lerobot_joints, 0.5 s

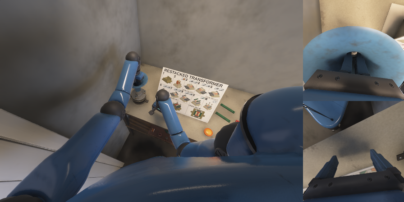R joints -4 2 109 0 -111 57, 438 -191 43, 0 0 -100, 80 60 0, 94. L joints -28 54 48 0 -102 167, 638 -83 172, -1 0 -100, -66 -75 1, 14. Torso joints 706. Base. Head -17 57. Camera 98 -21 798, 52 -16 -84, -30 -96 0
{"right_j1.pos": -3.8, "right_j2.pos": 1.8, "right_j3.pos": 109.0, "right_j4.pos": 0.2, "right_j5.pos": -110.8, "right_j6.pos": 57.0, "right_grip.pos": 100, "left_j1.pos": -28.1, "left_j2.pos": 53.8, "left_j3.pos": 48.3, "left_j4.pos": 0.3, "left_j5.pos": -102.2, "left_j6.pos": 167.0, "left_grip.pos": 15, "t1.pos": 706.0, "forward.pos": 0.0, "left.pos": 0.0, "turn_left.pos": 0.0, "pan.pos": -17.2, "tilt.pos": 57.2}

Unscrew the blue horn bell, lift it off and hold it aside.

{"right_j1.pos": -3.8, "right_j2.pos": 1.8, "right_j3.pos": 109.1, "right_j4.pos": 0.2, "right_j5.pos": -110.8, "right_j6.pos": 57.0, "right_grip.pos": 100, "left_j1.pos": -28.1, "left_j2.pos": 54.3, "left_j3.pos": 49.7, "left_j4.pos": 0.3, "left_j5.pos": -104.2, "left_j6.pos": 167.0, "left_grip.pos": 19, "t1.pos": 706.0, "forward.pos": 0.0, "left.pos": 0.0, "turn_left.pos": 0.0, "pan.pos": -17.2, "tilt.pos": 57.2}
